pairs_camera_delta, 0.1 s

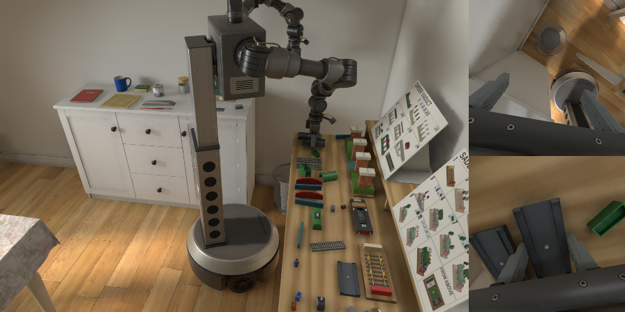R 404 -76 1732, 3 84 54, -22 53 -82, 58. L 349 -535 2019, 3 84 54, 20 53 -83, 110. Base. Camera 1716, -3 -84 -54

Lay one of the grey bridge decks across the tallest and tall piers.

R: position x=+4 y=-29 z=-28 rotation rx=+0.0 ry=+0.8 rz=+0.5 grip=-10 | L: position x=+0 y=+0 z=+0 | base forward=+0 left=+0 turn_left=+0.0
